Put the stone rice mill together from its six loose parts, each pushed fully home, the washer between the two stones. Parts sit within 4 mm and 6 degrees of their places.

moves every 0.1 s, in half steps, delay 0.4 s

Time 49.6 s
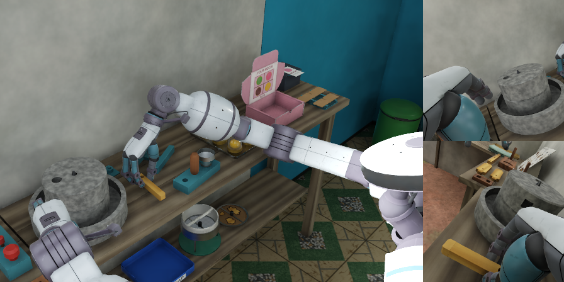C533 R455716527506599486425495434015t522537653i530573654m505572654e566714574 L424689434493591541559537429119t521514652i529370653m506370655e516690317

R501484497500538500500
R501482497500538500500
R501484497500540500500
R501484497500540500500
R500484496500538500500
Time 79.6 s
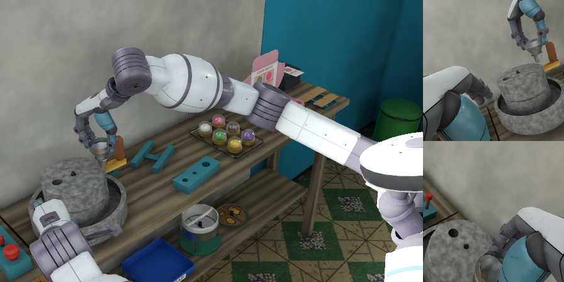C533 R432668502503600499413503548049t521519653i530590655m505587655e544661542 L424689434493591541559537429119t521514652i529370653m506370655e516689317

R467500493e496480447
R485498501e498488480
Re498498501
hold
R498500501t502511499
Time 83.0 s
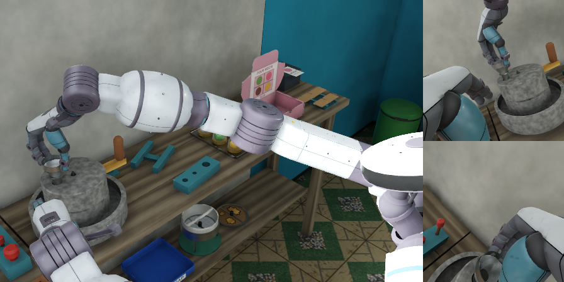C533 R404675490501600498413502548049t521518653i530590655m505587655e533655504 L424689434492591541559537429119t521514652i529370653m506370655e516689316

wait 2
R500510500
R501520502
R499526503
R499520503
R500512500
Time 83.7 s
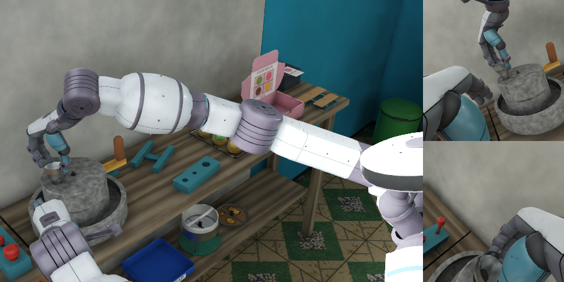C533 R404676490501600498413502548049t521518653i530590655m505587655e533656505 L424689434493591541559537429119t521514652i529370653m506370655e516689316

hold
hold
R499506503499500498500
hold
hold
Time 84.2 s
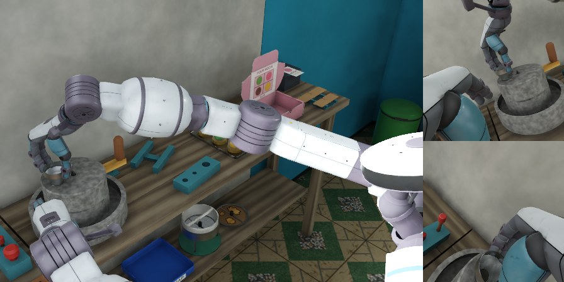C533 R404680490501600498413502548049t522518653i530590655m505587655e533658508 L424689434492591541559537429119t521514652i529370653m506370655e516689316

R500506500
hold
hold
hold
hold
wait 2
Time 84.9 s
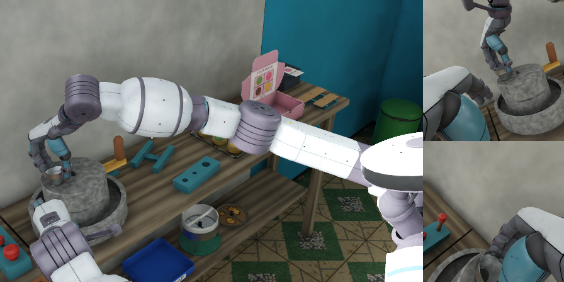C533 R404680490501600498413502548049t522518653i530590655m506587655e533658508 L424689434492591541559537429119t521514652i529370653m506370655e516689316

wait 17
Rt500510499i499494499m501496499
R501504502t500504500i500498500m500498500
Rt500499500i500501500m499500500
R498502501m500501500
Rt500499500i500501500
R499498498i500501500m500502500
R500496500t500498500i500502500m500503500
R501490502t500495500i500507500m500507500
R503474501t500493500i500510500m500512500
R508456498t500492500i500511500m500514500
R533448489t500491500i500511500m500514499
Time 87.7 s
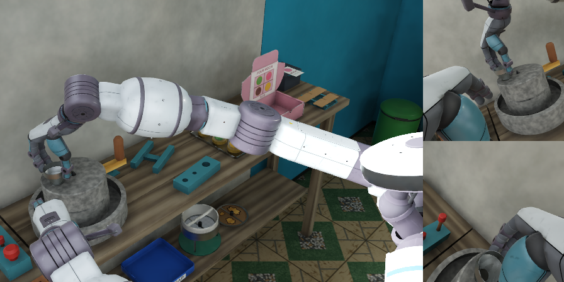C533 R404680490502600497413503548053t522516653i530591655m506588655e533658507 L424689434493591541559537429119t521514652i529370653m506370655e516689317

R561450483t500490500i500511500m500512499e524472578
R588460482i500508500m500508500
R604466477t500497500
R610468472
R611466469t500502500e536478574
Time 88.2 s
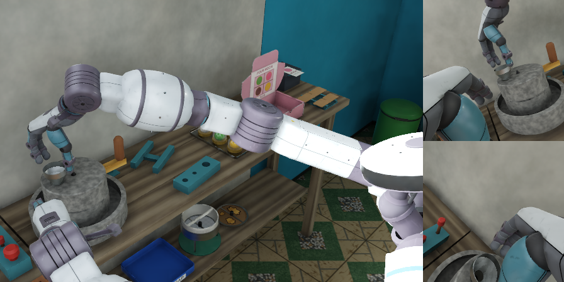C533 R406672489502600497413503548077t522507654i530605655m505605655e534654507 L423689434493591541559537429119t521514652i529370653m506370655e516689316

R601470472t500502500
R588472477
R564482483
R543488488
R522496495
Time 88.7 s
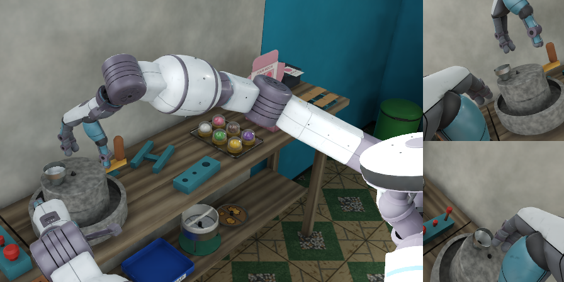C533 R429663483500600498413501549092t522500654i530613655m505613655e543650532 L424689434493591541559537429119t521514652i529370653m506370655e516689316

R508498498
hold
hold
hold
hold
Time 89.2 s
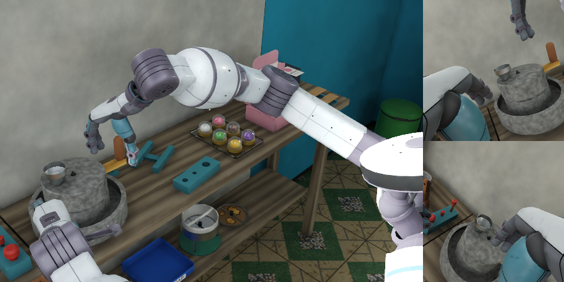C533 R446657478500600498413501549090t522502654i530613655m505613655e547647539 L424689434493591541559537429119t521514652i529370653m506370655e516689316

hold
hold
hold
hold
hold
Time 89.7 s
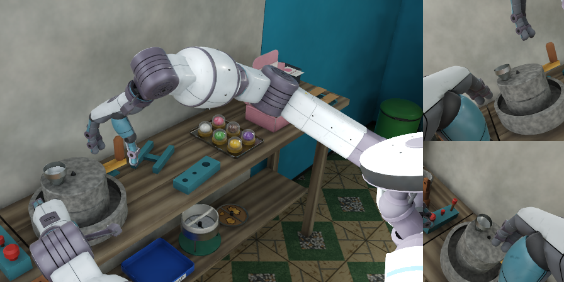C533 R447657478501600498413502548090t522502654i530613655m505613655e547647539 L424689434493591541559537429119t521514652i529370653m506370655e516689316

hold
hold
hold
hold
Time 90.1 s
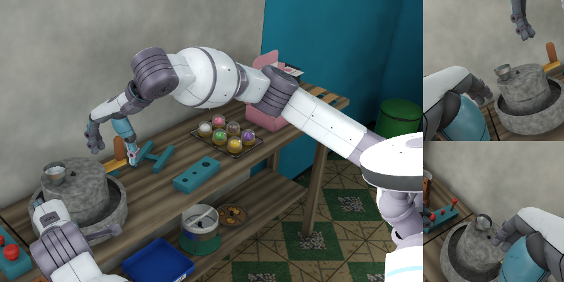C533 R447657478501600498413502548090t522502654i530613655m505613655e547647539 L424689434493591541559537429119t521514652i529370653m506370655e516689316

hold
hold
hold
hold
hold
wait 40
done
